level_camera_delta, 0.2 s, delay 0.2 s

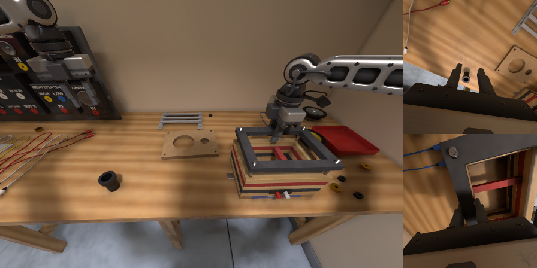R 240 296 343, 1 100 0, 3 0 -100, 23. L -351 187 377, 0 100 0, 96 0 30, 37. Base. Head 0 40. Camera 1304, 0 64 77, 100 0 0

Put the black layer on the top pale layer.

R500499502501500500512 L500500501
